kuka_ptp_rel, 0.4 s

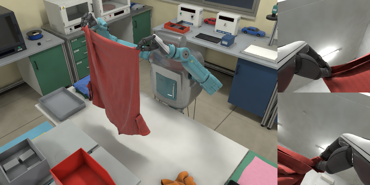R joints 125 44 -61 78 60 -26 32, 621 -220 740, 89 42 -17, 16 7 99, 0, tips 16 39 125, 21 52 126, 4 46 125. L joints 125 43 -61 77 64 -25 28, 622 208 739, 87 -46 -18, -16 8 -98, 0, tips 14 -40 125, 21 -45 124, 5 -51 125. Torso joints 250. Base. Camera 1291 887 1204, -55 -58 -60, -70 72 -4

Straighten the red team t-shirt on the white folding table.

; hold
